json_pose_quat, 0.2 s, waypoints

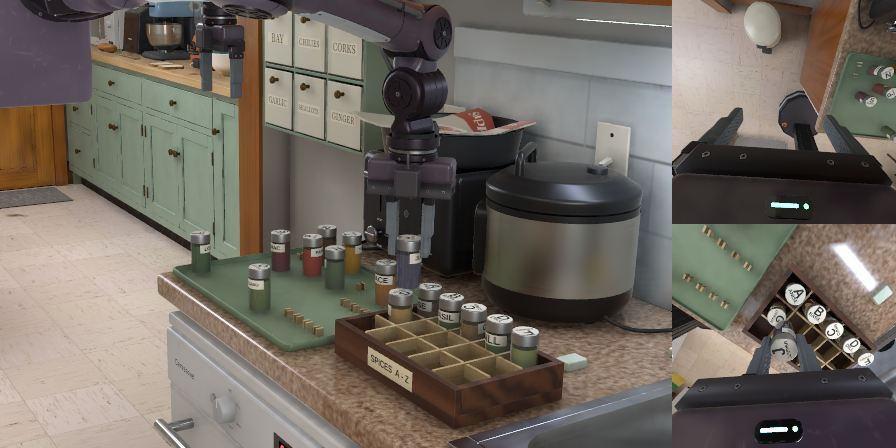R 432 -454 160, 0 0 -100, 68 -74 0, 32. L 510 240 292, 0 0 -100, 0 -100 0, 110. Base. Camera -370 -1468 527, 54 80 -25, 83 -55 1
{"right": {"position": [0.432, -0.454, 0.160], "rotation": [0.002, -0.932, -0.362, -0.001], "gripper": 0.032}, "left": {"position": [0.510, 0.240, 0.292], "rotation": [0.001, -1.000, 0.000, 0.001], "gripper": 0.110}, "base": [0.000, 0.000, 0.000]}

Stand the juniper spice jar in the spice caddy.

{"right": {"position": [0.434, -0.479, 0.157], "rotation": [-0.001, -0.932, -0.362, 0.000], "gripper": 0.023}, "left": {"position": [0.510, 0.241, 0.291]}}
